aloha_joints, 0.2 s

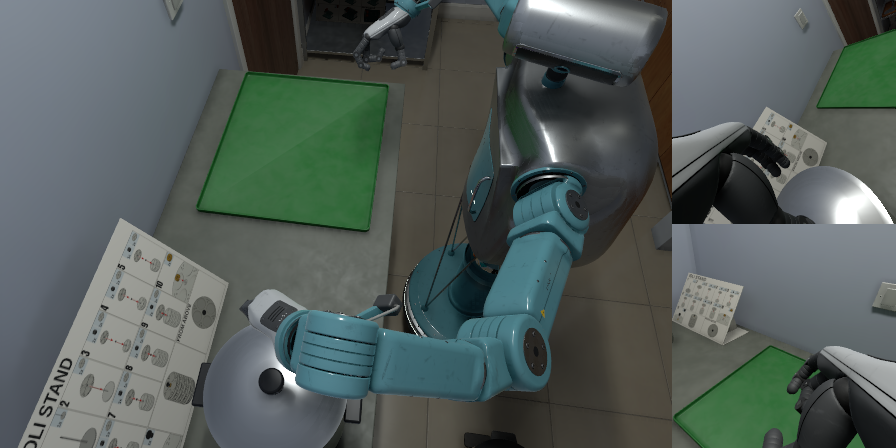R joints 98 73 -67 137 -90 61 -110, 399 -153 259, -10 54 -84, 98 18 0, 29, tips 17 17 107, 16 77 108, 6 44 74. L joints 131 69 -79 59 102 -102 -32, 464 526 382, 0 0 -100, -86 50 0, 60, tips 15 -9 124, 21 -85 126, 4 -84 126. Torso joints 281. Base. Camera 357 701 989, 10 -51 -86, -99 -15 -2
[2.287, 1.204, -1.370, 1.026, 1.775, -1.785, -0.566, 0.63, 0.015, -0.009, 0.124, 0.021, -0.085, 0.126, 0.004, -0.084, 0.126, 1.714, 1.274, -1.162, 2.391, -1.567, 1.058, -1.925, 0.30, 0.017, 0.017, 0.107, 0.016, 0.077, 0.108, 0.006, 0.044, 0.074, 0.281, 0.000, 0.000, 0.000]

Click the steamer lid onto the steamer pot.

[2.323, 1.218, -1.340, 1.133, 1.788, -1.830, -0.453, 0.63, 0.015, -0.008, 0.124, 0.021, -0.085, 0.126, 0.004, -0.084, 0.126, 1.713, 1.273, -1.163, 2.390, -1.568, 1.058, -1.925, 0.30, 0.016, 0.017, 0.107, 0.016, 0.077, 0.108, 0.006, 0.044, 0.073, 0.281, 0.000, 0.000, 0.000]
